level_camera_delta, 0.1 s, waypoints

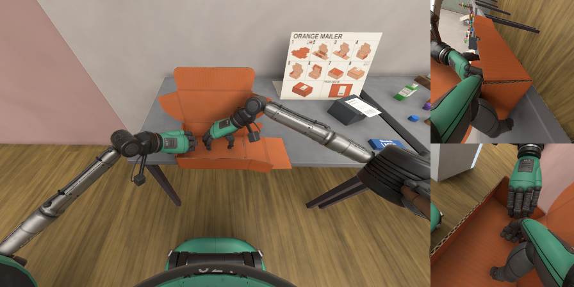R 17 458 337, 0 100 2, -100 0 0, 64, tips 12 8 124, 20 86 125, 4 87 125, -12 89 121, -27 89 109. L -125 450 335, -2 79 62, -100 -1 -3, 47, tips 14 -16 124, 21 -77 126, 4 -78 125, -13 -77 122, -27 -79 110. Base. Head 0 43. Camera 1255, 0 79 61, 100 0 0

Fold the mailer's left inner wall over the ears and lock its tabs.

R502514498497499499502t503499500i501500500m500499501r500500500l500502499 L495485500474504496505t500502500i500498500m500497500r500497500l500496499 B500500500 E501499
